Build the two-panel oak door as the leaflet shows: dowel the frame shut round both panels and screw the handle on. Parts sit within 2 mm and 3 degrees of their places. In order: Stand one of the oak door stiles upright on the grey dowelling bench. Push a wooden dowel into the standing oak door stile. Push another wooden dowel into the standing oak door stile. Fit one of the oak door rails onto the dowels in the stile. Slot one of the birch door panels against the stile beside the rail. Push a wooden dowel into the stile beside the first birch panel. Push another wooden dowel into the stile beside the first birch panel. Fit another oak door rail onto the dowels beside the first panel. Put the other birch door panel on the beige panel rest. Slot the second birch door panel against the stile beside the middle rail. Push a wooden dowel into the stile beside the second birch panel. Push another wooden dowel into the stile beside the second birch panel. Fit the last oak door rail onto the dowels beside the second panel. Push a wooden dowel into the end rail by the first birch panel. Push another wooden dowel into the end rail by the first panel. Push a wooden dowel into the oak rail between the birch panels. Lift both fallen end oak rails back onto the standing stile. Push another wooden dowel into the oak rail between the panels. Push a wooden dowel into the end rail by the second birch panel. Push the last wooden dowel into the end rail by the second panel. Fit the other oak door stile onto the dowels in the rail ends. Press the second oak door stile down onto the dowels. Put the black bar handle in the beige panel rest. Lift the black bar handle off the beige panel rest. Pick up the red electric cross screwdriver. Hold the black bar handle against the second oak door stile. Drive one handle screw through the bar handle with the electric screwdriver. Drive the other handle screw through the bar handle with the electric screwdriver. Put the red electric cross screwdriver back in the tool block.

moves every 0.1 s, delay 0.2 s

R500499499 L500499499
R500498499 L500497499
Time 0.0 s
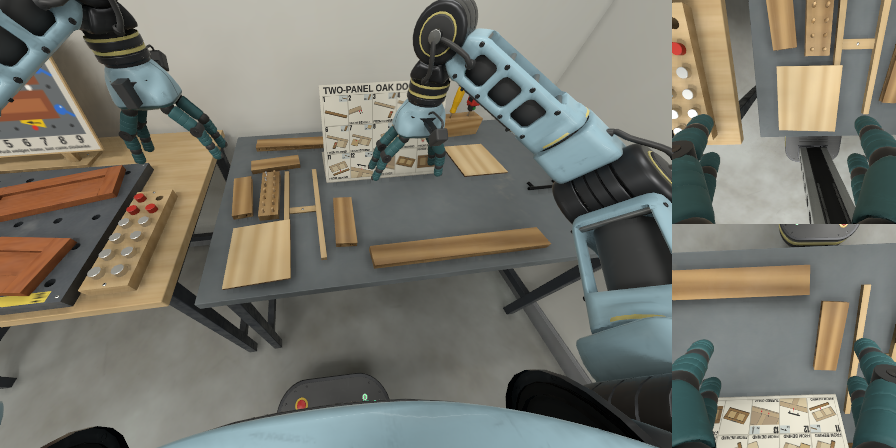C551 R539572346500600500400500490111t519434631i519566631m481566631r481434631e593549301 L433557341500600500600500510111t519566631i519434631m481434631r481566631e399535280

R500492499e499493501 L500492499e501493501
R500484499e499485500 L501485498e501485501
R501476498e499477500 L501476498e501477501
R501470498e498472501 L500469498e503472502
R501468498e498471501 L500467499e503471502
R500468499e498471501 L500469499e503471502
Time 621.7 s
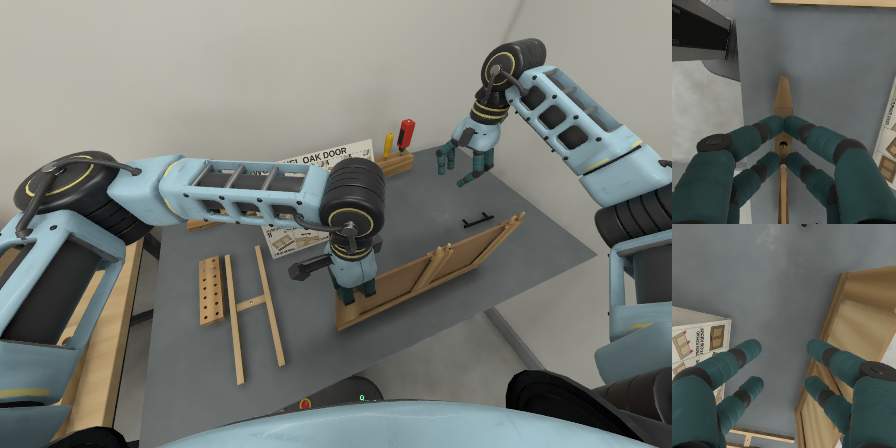C551 R576586358500600500559500419036t518474632i519526631m481526631r481474631e606554292 L508598293501600500462500592000t518506630i519493630m481490631r481509631e431548297

hold
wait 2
Lt500501499i500500499m500504498r500496498
Lt500506500i500495500m500499499r500502499
Lt500508501i500492501m500495500r500506500
Lt500507501i500492501m500495500r500506500
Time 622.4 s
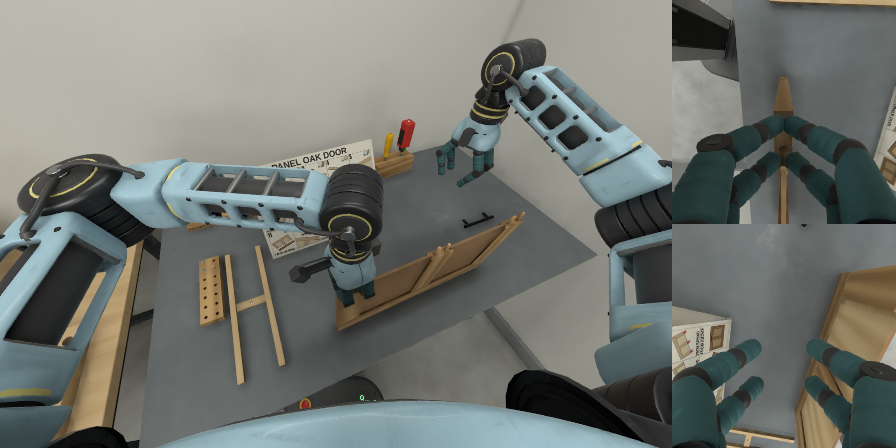C551 R576586359500600500559500419036t518474632i519526631m481526631r481474631e606554292 L508599293502600500462500592000t518507630i519493630m481490631r481509631e431548297

Lm500495500r500505500
Lm500498500r500502500
Li500499500
hold
hold
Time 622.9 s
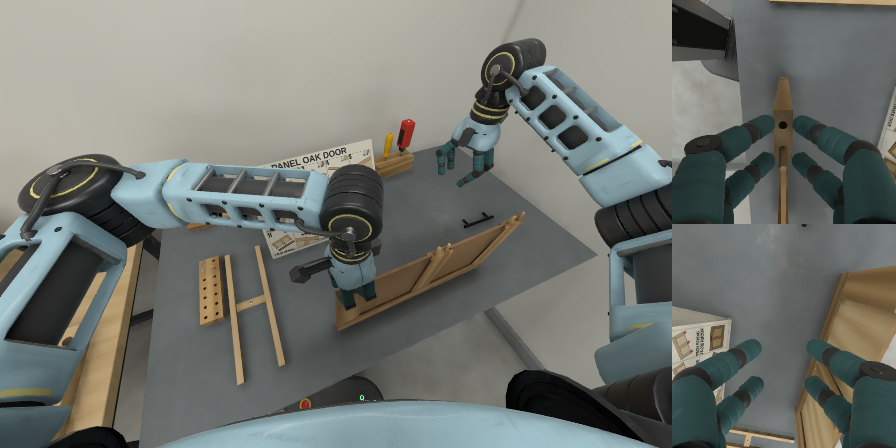C551 R576586358500600500559500419036t518474632i519526631m481526631r481474631e606554292 L508600293501600500462500592014t518515631i519484631m481484631r481516631e431548297

L499499498
L499493498
L499485498
L499471499
L496465500500501500500
L477481509500509500500
L456506518500519500500
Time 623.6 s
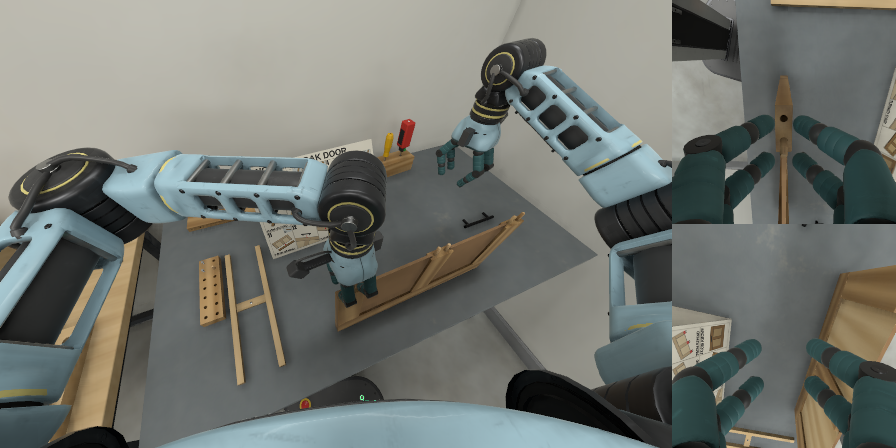C551 R576586358500600500559500419036t518474632i519526631m481526631r481474631e606554292 L508594293502600500462500592014t518515631i519484631m481484631r481516631e431546297

L439525525500526500500
L432533527500529501500
L431535527500529501500
L432536527500529501500
L433535527500529501500
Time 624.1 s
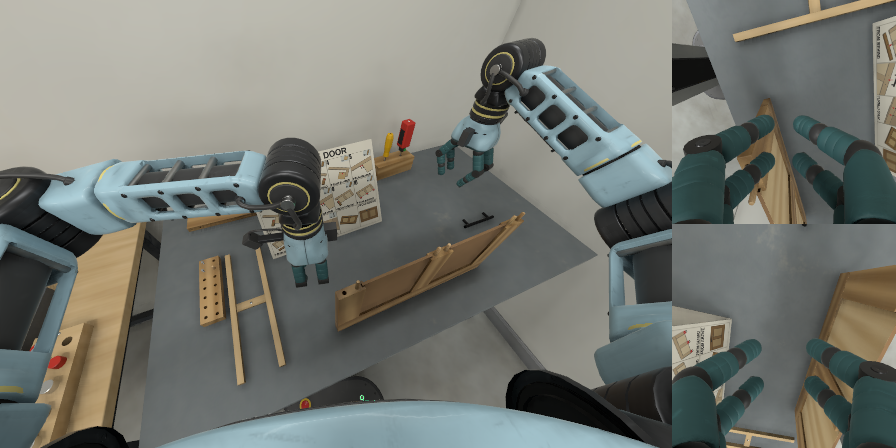C551 R576586358500600500559500419036t518474632i519526631m481526631r481474631e606554292 L489598302502600500491500600014t518515631i519484631m481484631r481516631e415549292

L432535527501530502500
L432535528501530501500
L431536528501530501500
L431536528501529501500
L431536528501529501500
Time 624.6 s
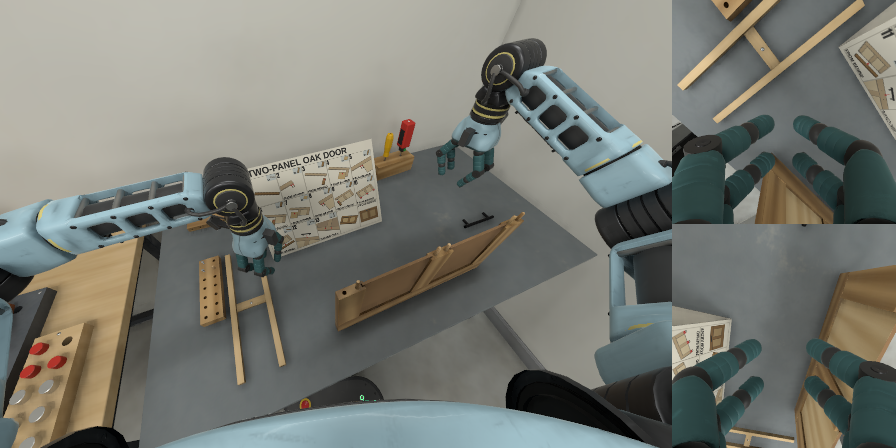C551 R576586359500600500559500419036t518474632i519526631m481526631r481474631e606554292 L461613314502600499533501594014t518515631i519484631m481484631r481516631e395556278

L432535528502529501500
L432535528502529501500
L432536528502530501500
L432536528502529501500e498505496
L435536527501528501500
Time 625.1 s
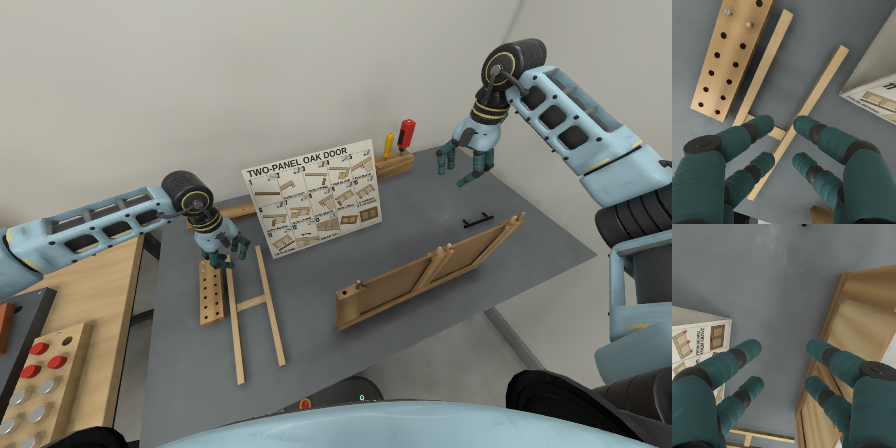C551 R576586359500600500559500419036t518474632i519526631m481526631r481474631e606554292 L432628327501600499569500572014t518515631i519484631m481484631r481516631e386559267

L441537525502526501500
L453541520502521501500
L466542514502515501500
L480531508
L491517504502504501500
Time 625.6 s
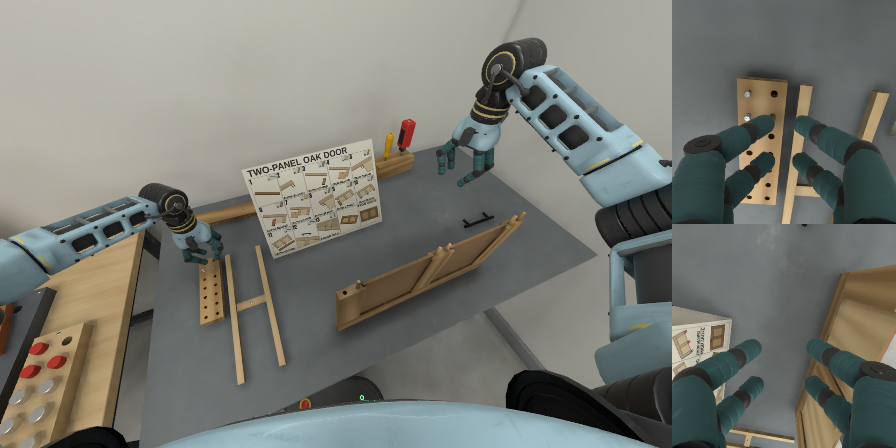C551 R576586358500600500559500419036t518474632i519526631m481526631r481474631e606554292 L408644337501600499591500542014t518515631i519484631m481484631r481516631e387563267

L498505501
hold
hold
hold
hold
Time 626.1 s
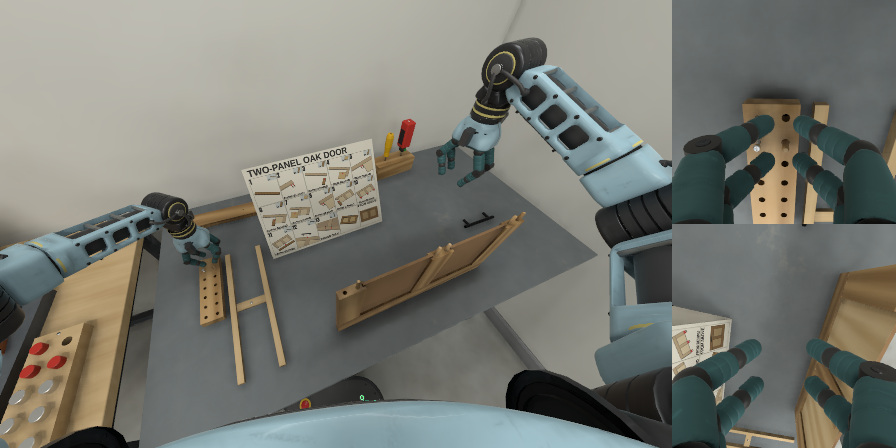C551 R576586358500600500559500419036t518474632i519526631m481526631r481474631e606554292 L404650339500600500593500537014t518515631i519484631m481484631r481516631e389566269

hold
L502500500
hold
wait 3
L501510498499500500500
L501520498
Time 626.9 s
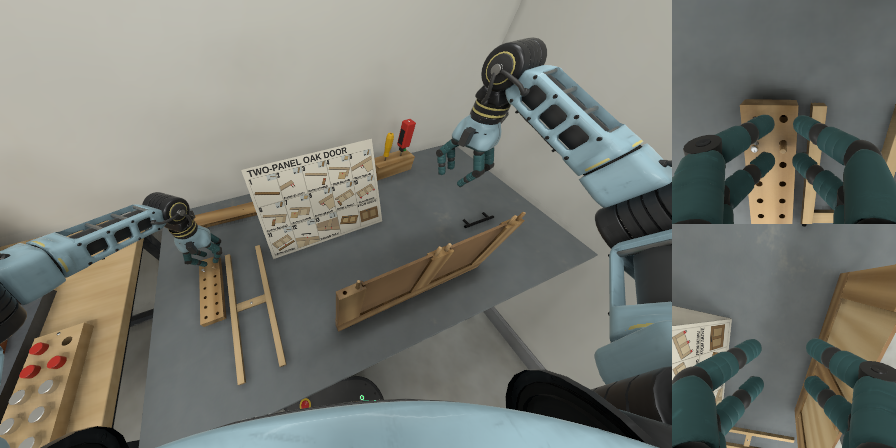C551 R576586358500600500559500419036t518474632i519526631m481526631r481474631e606554292 L405650339500600501593500537014t518515631i519484631m481484631r481516631e390566269

L501520498
hold
hold
hold
hold
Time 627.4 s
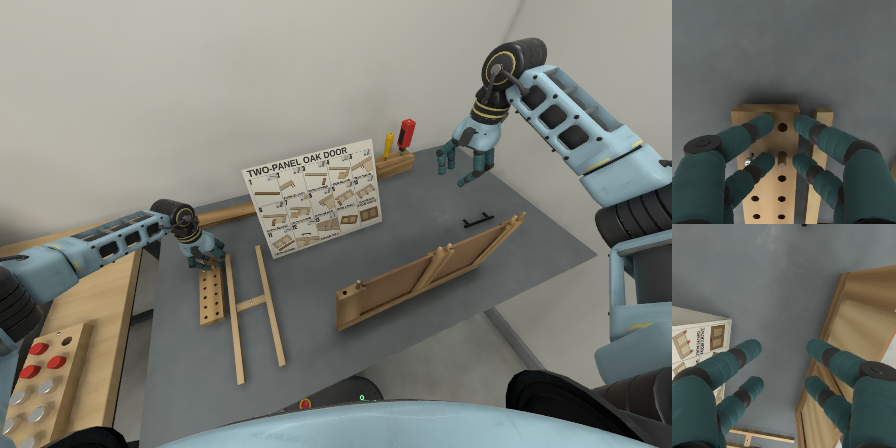C551 R576586358500600500559500419036t518474632i519526631m481526631r481474631e606554291 L405656339500600499593500537014t518515631i519484631m481484631r481516631e391569270

hold
Lt500495500i500505500m500505500r500495500
hold
Lt500495500i500505500m500505500r500495500
Lt500495500i500505500m500505500r500495500
Lt500495500i500505500m500505500r500495500
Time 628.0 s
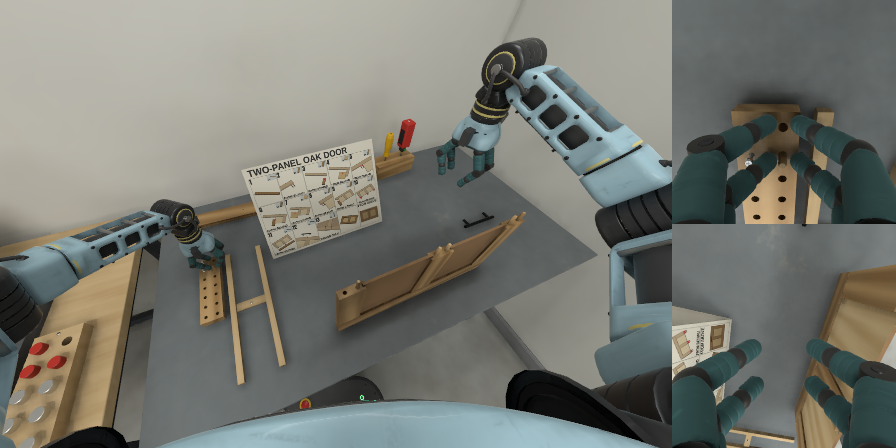C551 R576586358500600500559500419036t518474632i519526631m481526631r481474631e606554292 L405656339500600500593500537006t518511631i519488631m481488631r481512631e391569270

Lt500495500i500505500m500500499r500500499
Lt500499499i500502499m500504498r500496498
Lt500497497i500506496m500509496r500491496
Lt500498498i500505497m500507497r500493497
Li500503498m500506498r500494498
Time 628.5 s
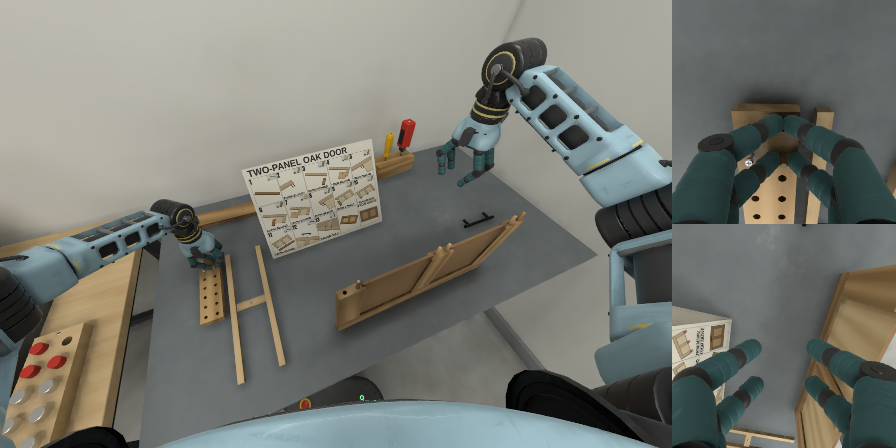C551 R576586358500600500559500419036t518474632i519526631m481526631r481474631e606554292 L405656339500600500593500537000t518506631i519492632m481489631r481511631e391569271

Li500503499
hold
hold
hold
L500492499
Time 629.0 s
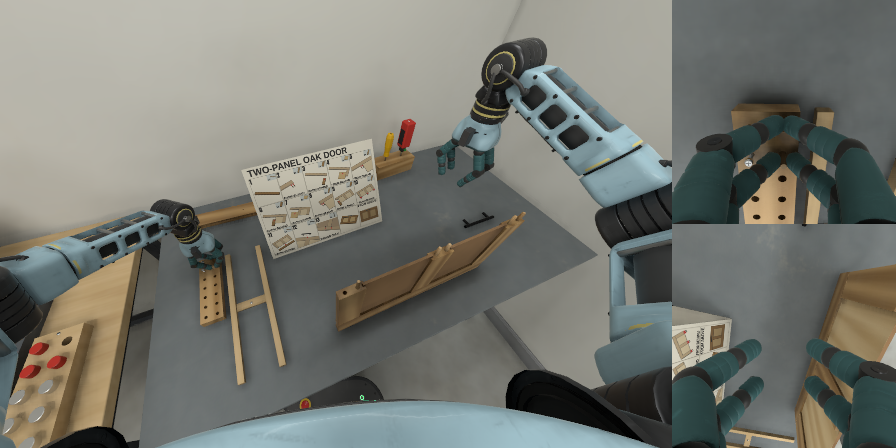C551 R576586358500600500559500419036t518474632i519526631m481526631r481474631e606554292 L405656339500600500593500537000t518506630i519493630m481490631r481510631e391569270

L500483499
L500475499
L504469497500499500500
L521464490500491500500
L541460482500481500500
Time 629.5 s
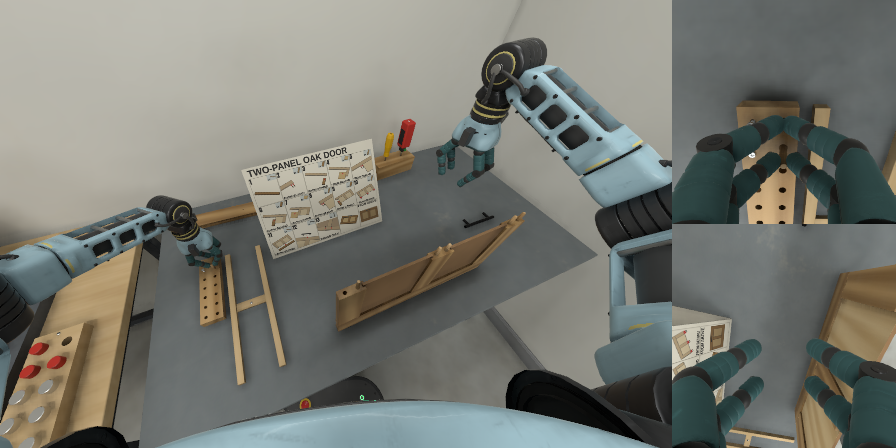C551 R576586358500600500559500419036t518474632i519526631m481526631r481474631e606554292 L405651339500600500593500537000t518506630i519493630m481490631r481510631e389566269

L556457475500474500500
L562456472499471499500
L564456471499470499500
L564456471499469499500e504487509
L564456471499469499500
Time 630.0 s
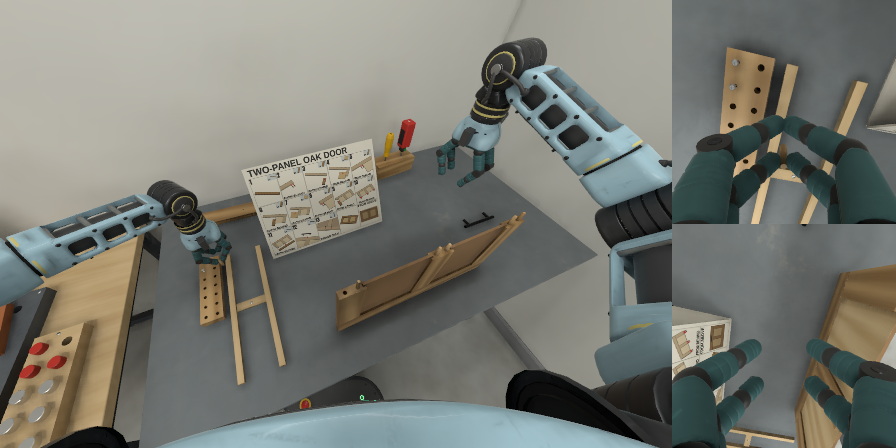C551 R576586358500600500559500419036t518474632i519526631m481526631r481474631e606554292 L423634331500600501578500563000t518506630i519493630m481490631r481510631e386560266

L564456471499469499500
L564456470499470499500
L564456471499470500500
L564456471499470500500
L564456471499469499500
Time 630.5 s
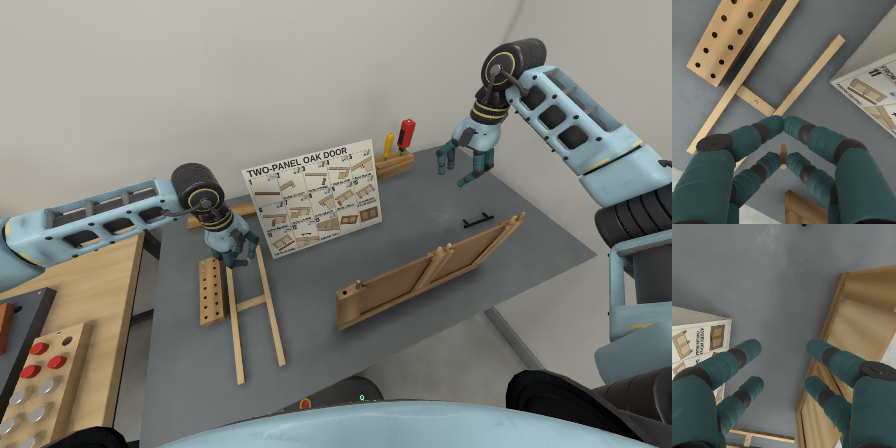C551 R576586359500600500559500419036t518474632i519526631m481526631r481474631e606554292 L450615319500600501543499590000t518506630i519493630m481490631r481510631e390556273

Re499499501 L564456471499469499500e537482534
L564456470499470499500e542479534
L564456471499470499500e549475533
L564456470499470499500
L564456470499470499500
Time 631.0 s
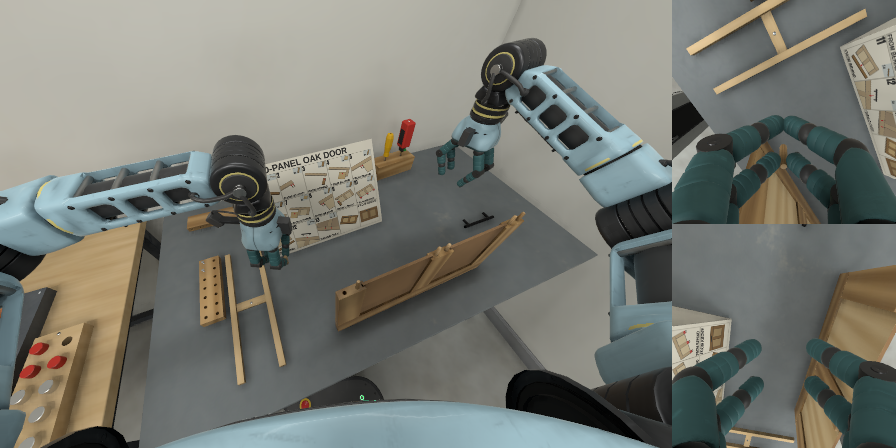C551 R576586358500600500559500419036t518474632i519526631m481526631r481474631e606554292 L474599309500600501505499600000t518506630i519493630m481490631r481510631e402550284

L560458471499471499500
L543470479499479499500
L523484488
hold
hold
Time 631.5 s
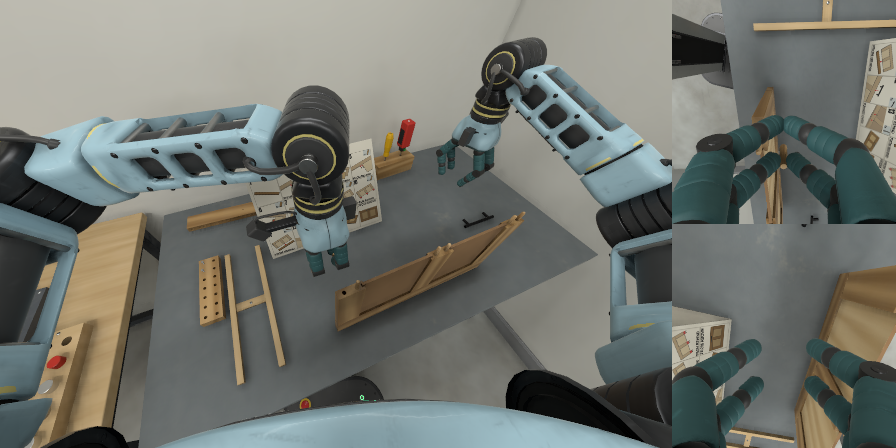C551 R576586358500600500559500419036t518474632i519526631m481526631r481474631e606554292 L499581298499600501464499593000t518506630i519493630m481490631r481510631e423538294

hold
hold
hold
hold
L499500497
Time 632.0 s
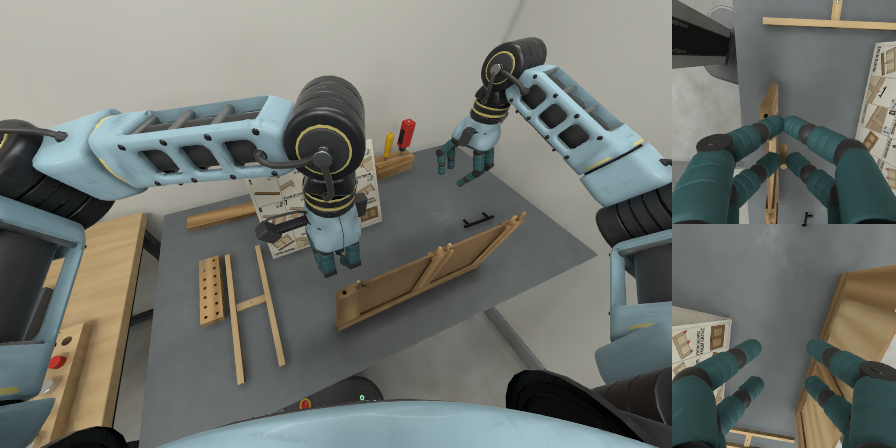C551 R576586358500600500559500419036t518474632i519526631m481526631r481474631e606554292 L501580297500600500461500592000t518506630i519493630m481490631r481510631e426538294

hold
hold
hold
L499499499
hold
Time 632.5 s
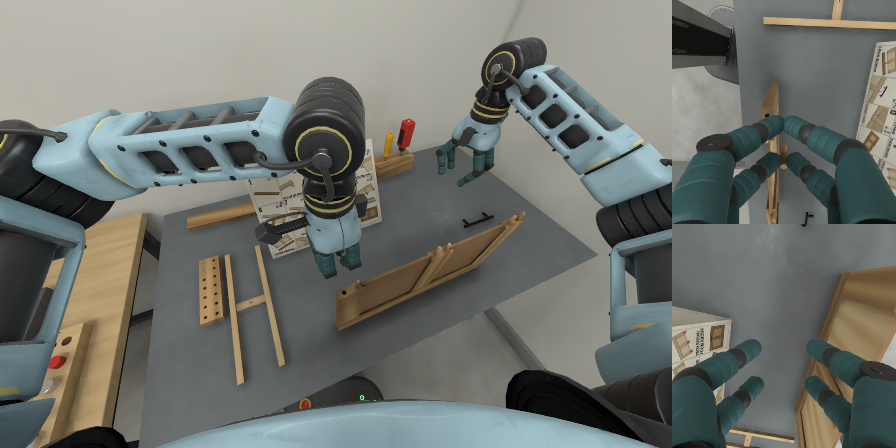C551 R576586358500600500559500419036t518474632i519526631m481526631r481474631e606554292 L501580296500600500461500592000t518506630i519493630m481490631r481510631e425538294

hold
L500512492
L501524485501500499500
L502533482
L501533483501500499500
L500531488501500499500
L500527492
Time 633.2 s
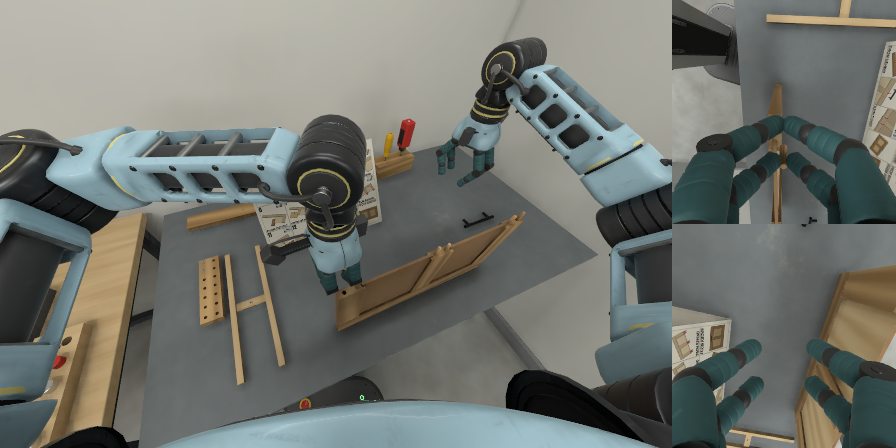C551 R576586358500600500559500419036t518474632i519526631m481526631r481474631e606554292 L502589292501600501461499592000t518506630i519493630m481490631r481510631e425541295

L499518496
hold
L499502498
hold
hold
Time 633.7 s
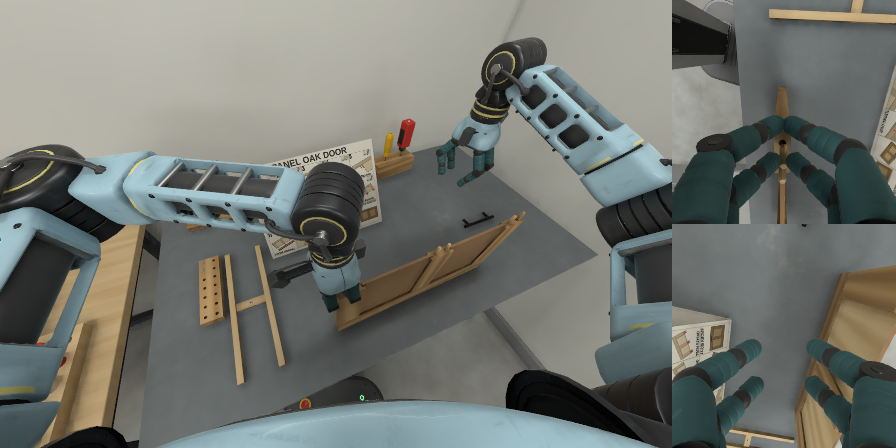C551 R576586359500600500559500419036t518474632i519526631m481526631r481474631e606554292 L502596290501600502461499592000t518506630i519493630m481490631r481510631e425545295

hold
hold
L498499499
hold
L498500499
hold
L499500499
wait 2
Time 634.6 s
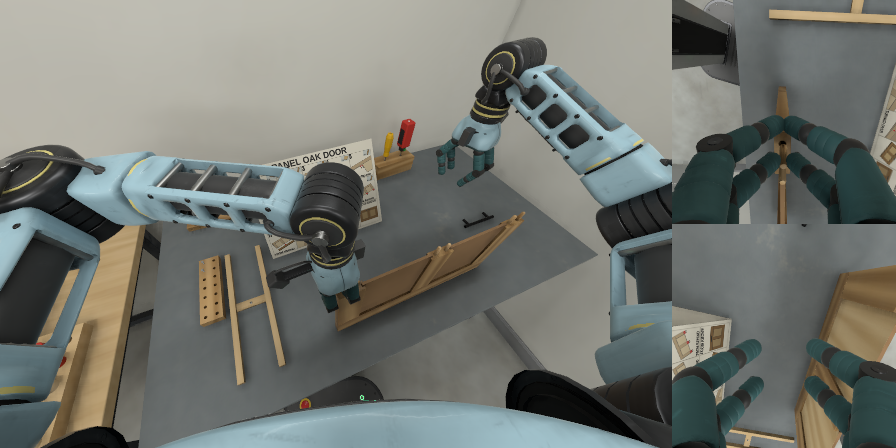C551 R576586359500600500559500419036t518474632i519526631m481526631r481474631e606554292 L502596290501600502461499592000t518506630i519493630m481490631r481510631e425545295

L500500499
L501502499
L500506499
L500508498
L499507498
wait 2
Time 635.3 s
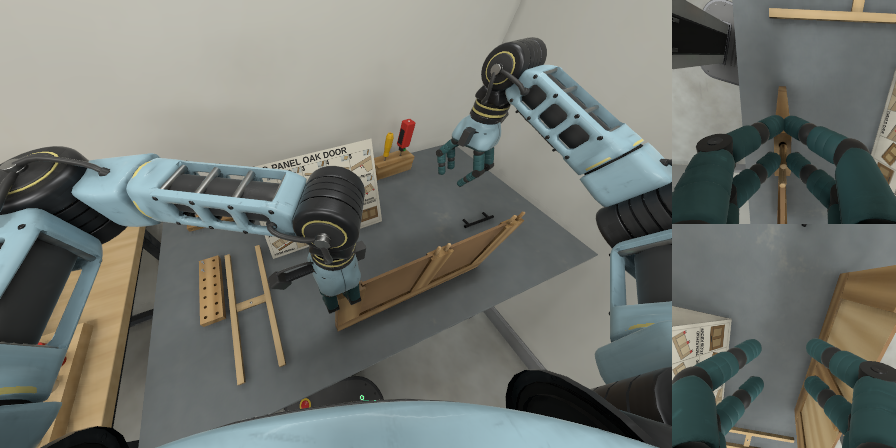C551 R576586359500600500559500419036t518474632i519526631m481526631r481474631e606554292 L502598290501600502461499592000t518506630i519493630m481490631r481510631e425545295

hold
Lt500499500i500503499m500505498r500495498
Lt500509502i500493501m500495500r500505500
Lt500526503i500473503m500476502r500524502
Lt500537501i500461501m500464500r500536500
Lt500532499i500466499m500468499r500532499
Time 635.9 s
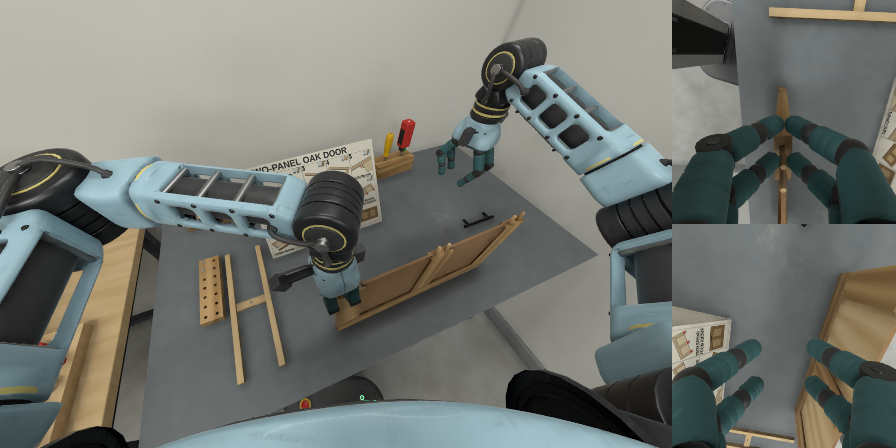C551 R576586359500600500559500419036t518474632i519526631m481526631r481474631e606554292 L502599290501600502461499592014t518516632i519486632m481484632r481516632e425546295

hold
hold
hold
Lr500502500
hold
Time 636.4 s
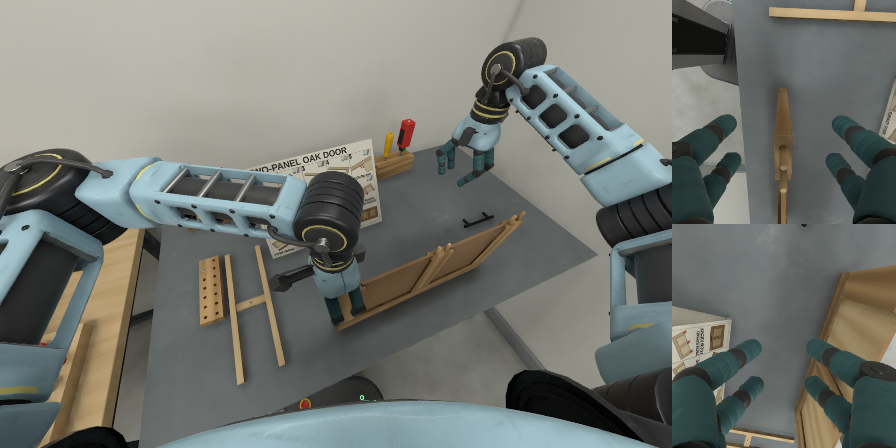C551 R576586359500600500559500419036t518474632i519526631m481526631r481474631e606554292 L502599290501600502461499592079t518548631i519452631m481452631r481547631e425546295

L499499499
L499493499
L499485499
L499471499
L495464500
L474476504500499500500
L449497510500497500500
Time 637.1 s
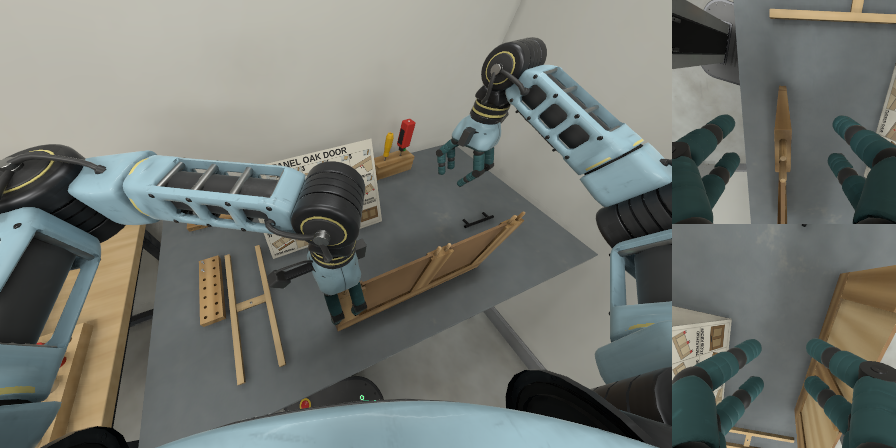C551 R576586358500600500559500419036t518474632i519526631m481526631r481474631e606554292 L502595290502600502461499592080t518548631i519452631m481452631r481548631e425544295

L430513514500496500500
L422519515500496500500
L421521515499496501500
L421521515499496501500
L422522515499496502500
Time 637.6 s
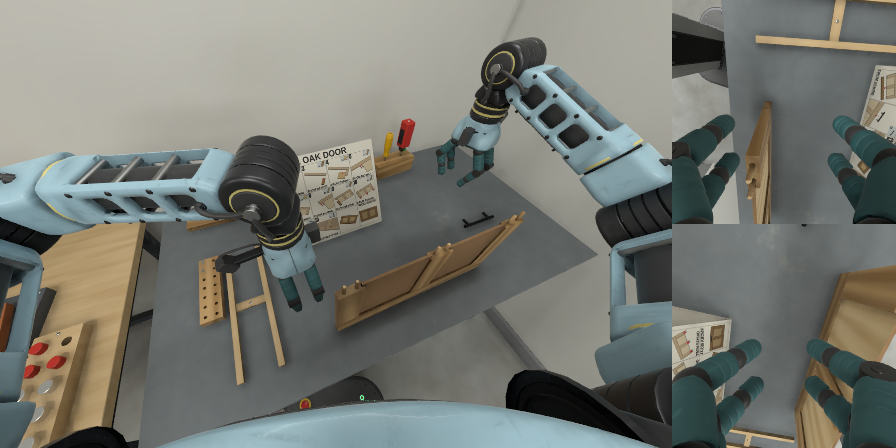C551 R576586359500600500559500419036t518474632i519526631m481526631r481474631e606554292 L483592295503600502458499591080t518548631i519452631m481452631r481548631e406545286

L421522515500496502500
L421522515500496502500
L421521515500496502500
L421521515500496501500
L421521516500495502500
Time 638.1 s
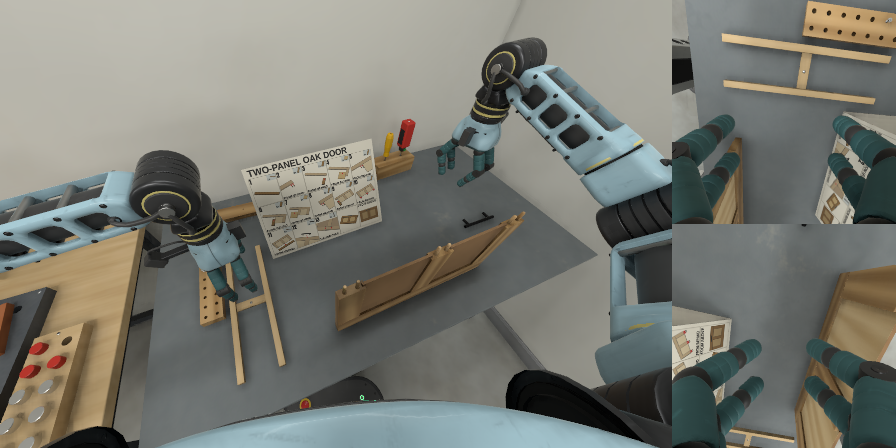C551 R576586359500600500559500419036t518474632i519526631m481526631r481474631e606554292 L447602303502600501452500588080t518548631i519452631m481452631r481548631e381552258

L421522515500495502500
L421522515500496502500
L421522515500496501500
L420521516500496501500
L420521516501496502500
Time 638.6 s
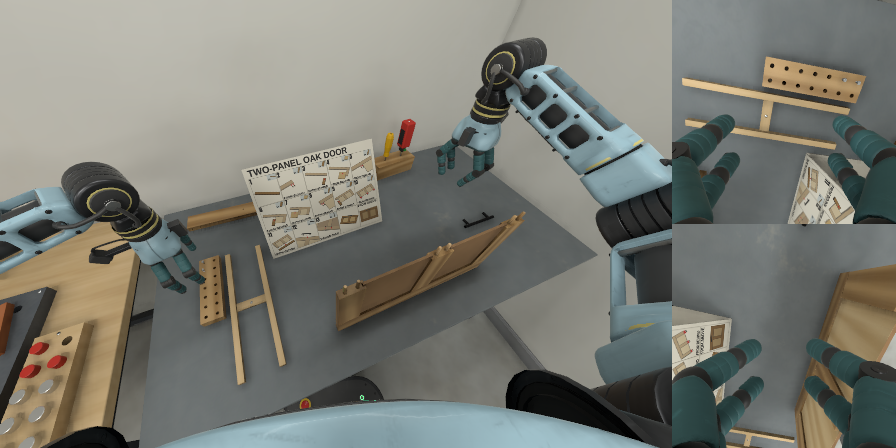C551 R576586359500600500559500419036t518474632i519526631m481526631r481474631e606554292 L418610310502600500448501585080t518548631i519452631m481452631r481548631e376553245

L421521516501496502500
L421522515501496502500e500500508
L421521515500495502500e504503515
L421521515500495502500e505504523
L426520514500496502500
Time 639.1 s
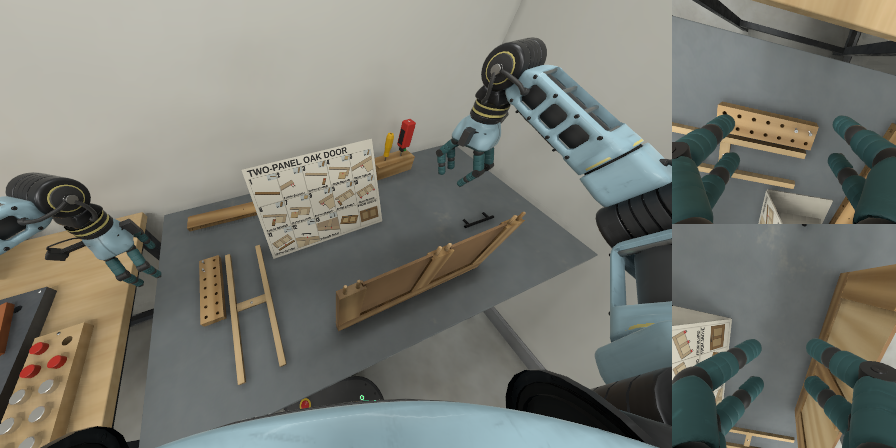C551 R576586359500600500559500419036t518474632i519526631m481526631r481474631e606554292 L385619317502600500443501582080t518548631i519452631m481452631r481548631e376554242

L447514510
hold
hold
L499500499501499502500
hold
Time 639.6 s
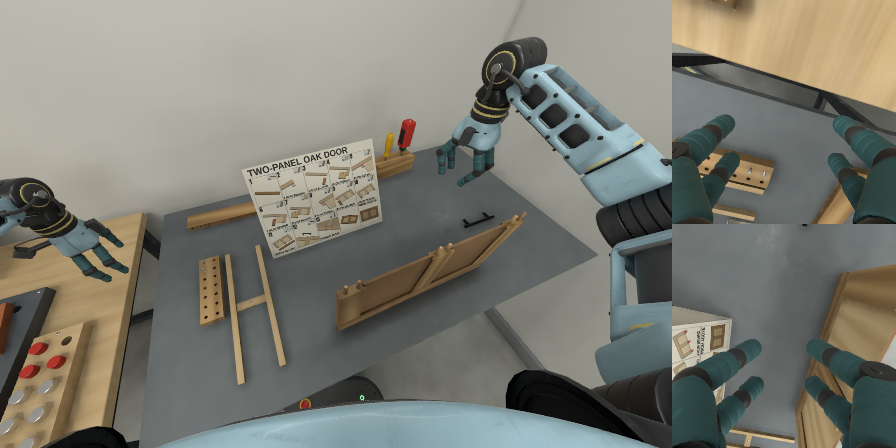C551 R576585358500600500559500419036t518474632i519526631m481526631r481474631e607554291 L359626323501600499439501579080t518548631i519452631m481452631r481548631e378556250

L500500499
hold
hold
hold
L502499499
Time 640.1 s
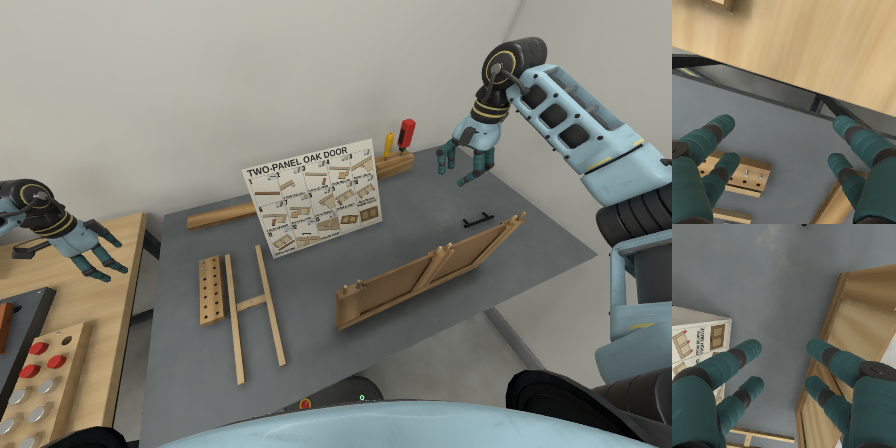C551 R576585359500600500559500419036t518474632i519526631m481526631r481474631e606554292 L358626323500600500438500579080t518548631i519452631m481452631r481548631e378556250

hold
hold
hold
B501500499
B506499491
B515497476
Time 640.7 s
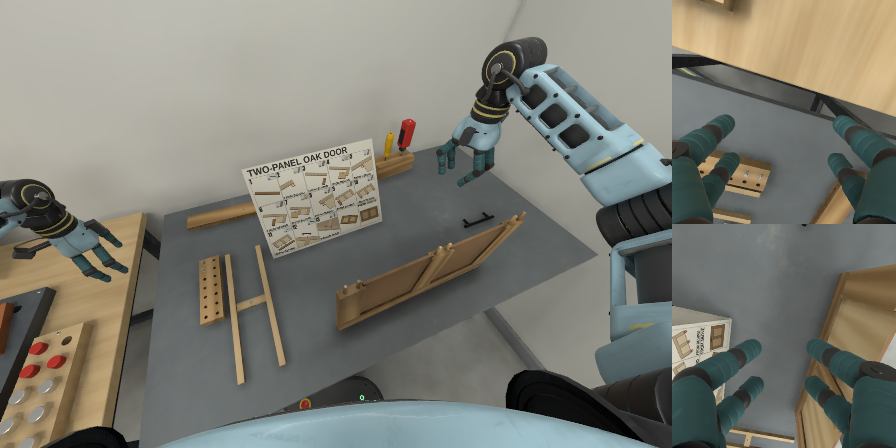C551 R576585359500600500559500419036t518474632i519526631m481526631r481474631e606554292 L358626323500600500438500579080t518548631i519452631m481452631r481548631e378556250

B526494459
B535491445
B540490436
B542489432
B542490434
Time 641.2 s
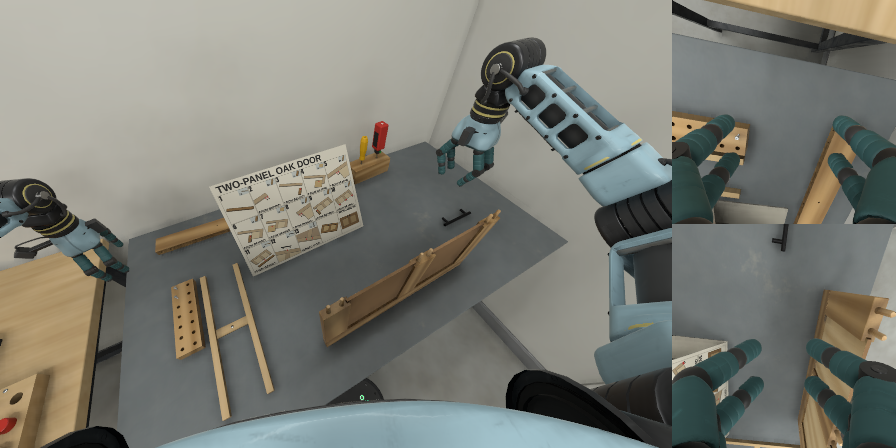C551 R577585359501600500559500419036t518474632i519526631m481526631r481474631e605554293 L359627324500600500438500579080t518548631i519452631m481452631r481548631e378556246

B538491441
B530493452
B520495467
B509498485
hold
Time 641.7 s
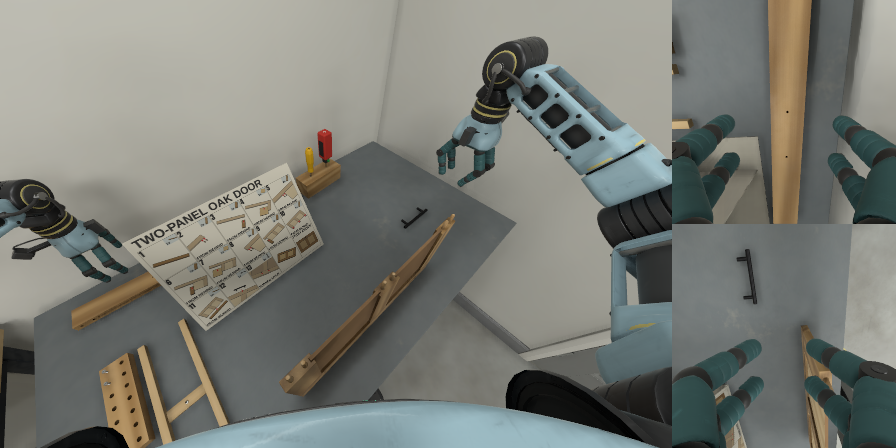C551 R576586358500600500559500419036t518474632i519526631m481526631r481474631e606554290 L358626322500600500438500579080t518548631i519452631m481452631r481548631e377555248

hold
hold
hold
hold
hold
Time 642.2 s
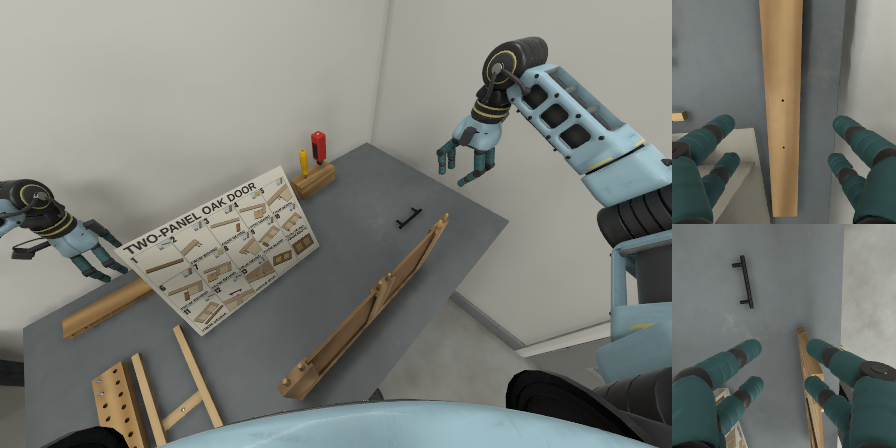C551 R577585359500600500559500419036t518474632i519526631m481526631r481474631e607554293 L358626323500600500438500579080t518548631i519452631m481452631r481548631e378556251

hold
hold
hold
hold
hold
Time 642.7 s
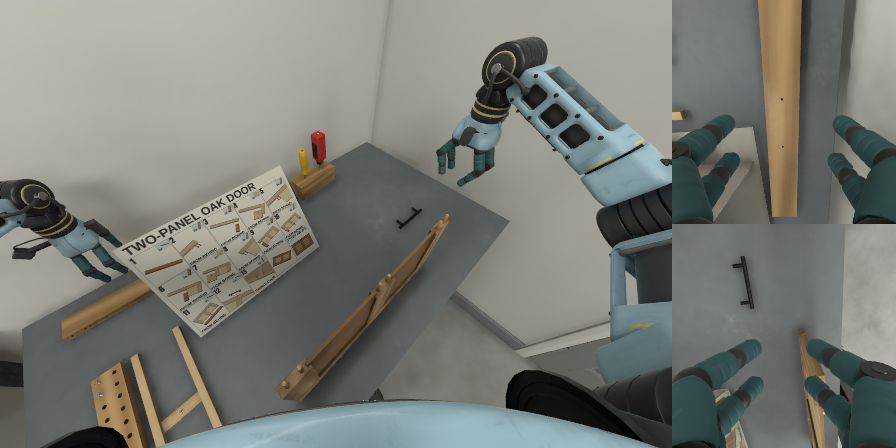C551 R576585359500600500559500419036t518474632i519526631m481526631r481474631e606554292 L358626323500600500438500579080t518548631i519452631m481452631r481548631e378556250

L501516499500499500500
L500533497
L500546496500498500500
L499547497
L500534498
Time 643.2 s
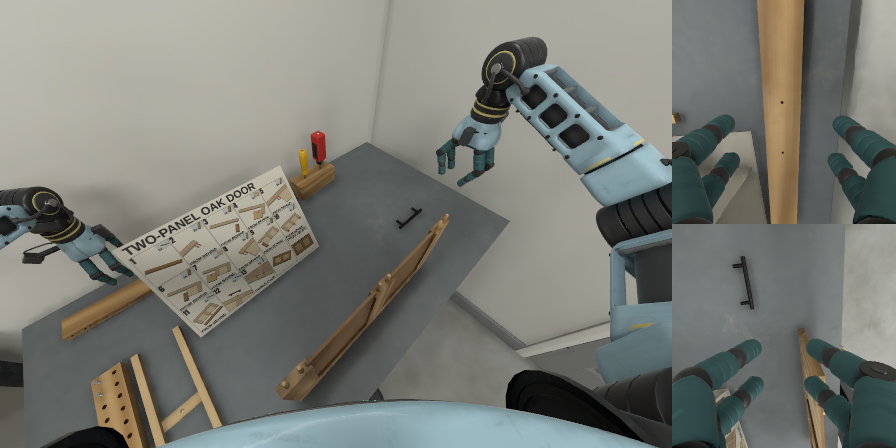C551 R576585359500600500559500419036t518474632i519526631m481526631r481474631e606554292 L358633323500600500438500578080t518548631i519452631m481452631r481548631e378557251

L500518498501499501500
hold
hold
L501498498500500500500
hold
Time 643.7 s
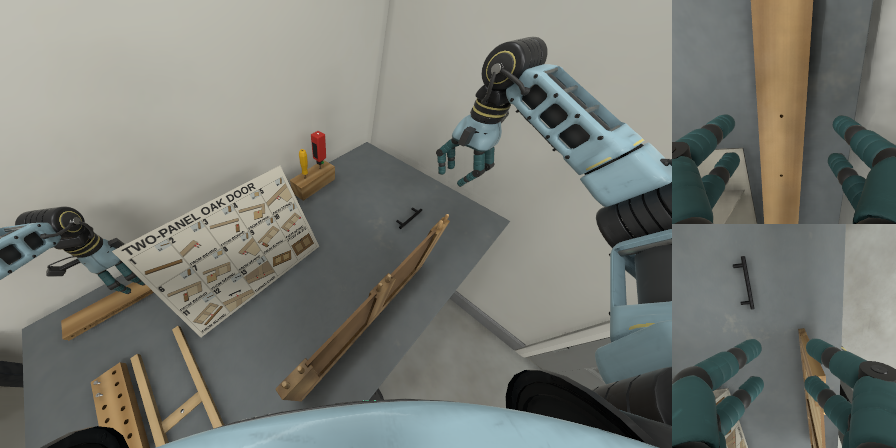C551 R576585358500600500559500419036t518474632i519526631m481526631r481474631e606554292 L358644322500600500436500577080t518548631i519452631m481452631r481548631e380561253

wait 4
L501499499
hold
hold
L501518499
L501537498
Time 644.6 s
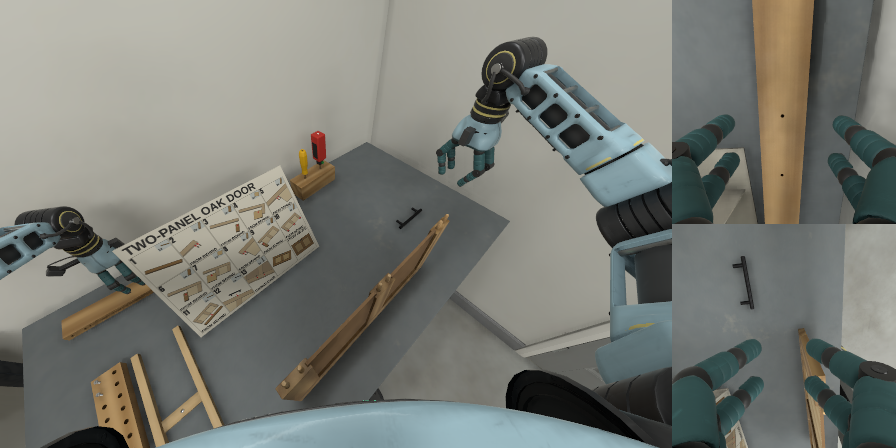C551 R576585359500600500559500419036t518474632i519526631m481526631r481474631e606554292 L358644322500600500436500577080t518548631i519452631m481452631r481548631e380561254

L501548498
L501545498
L501530498
L500515498
hold
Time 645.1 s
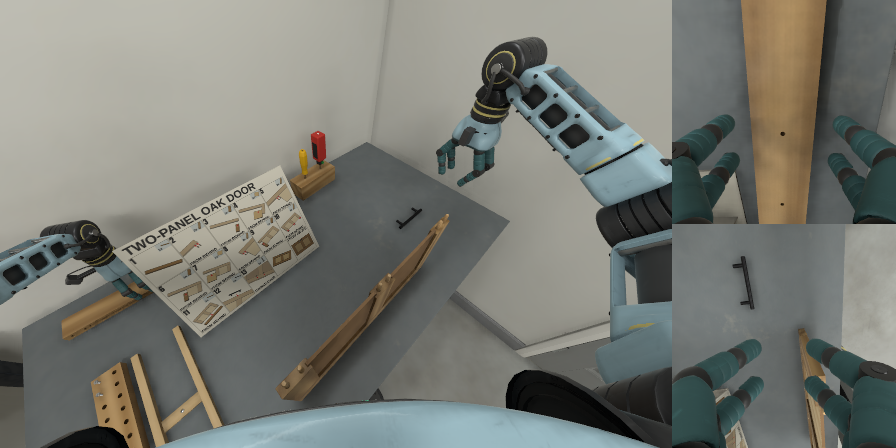C551 R576585359500600500559500419036t518474632i519526631m481526631r481474631e606554292 L358659322501600500436501577080t518548631i519452631m481452631r481548631e384569259

hold
hold
hold
Lt500496500i500506500m500506500r500495500
hold
Lt500496500m500506500r500495500
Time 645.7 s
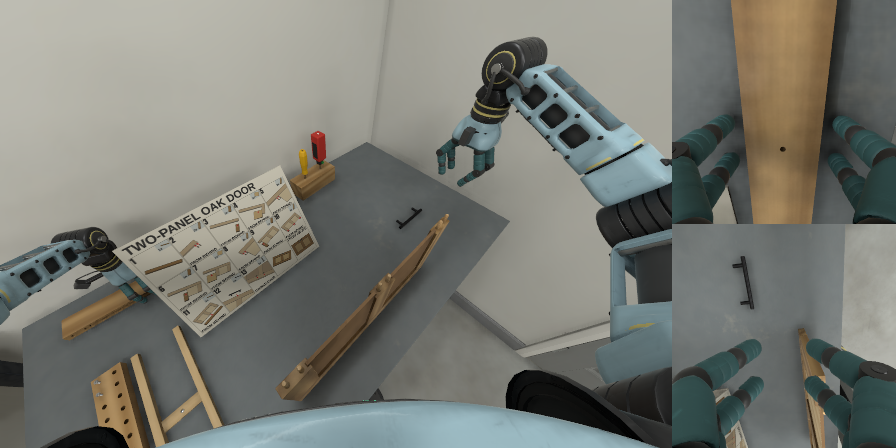C551 R576585359500600500559500419036t518474632i519526631m481526631r481474631e606554292 L358661322500600500436500577080t518548631i519452631m481452631r481548631e384569259

Lt500496500i500506500m500506500r500495500
Lt500496500i500505500m500506500r500495500
Lt500495500i500505500m500505500r500495500
Lt500495500i500505500m500505500r500495500
Lt500495500i500505500m500505500r500495500
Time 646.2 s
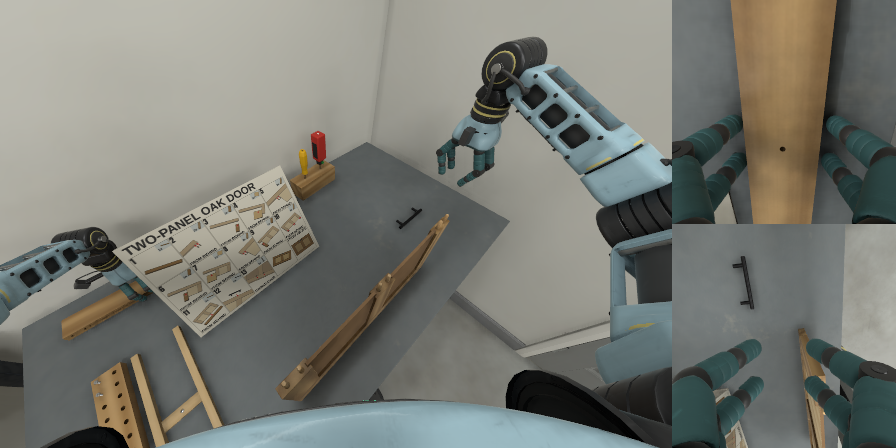C551 R576585359500600500559500419036t518474632i519526631m481526631r481474631e606554292 L358661322500600500436500577066t518542631i519460631m481460631r481541631e384569259

Lt500495500i500505500m500500501r500495500
Lt500495500i500499500m500499500r500495500
Lt500494499i500509499m500510499r500491499
Lt500483497i500528494m500530493r500474494
Lt500473492i500544484m500545484r500459485
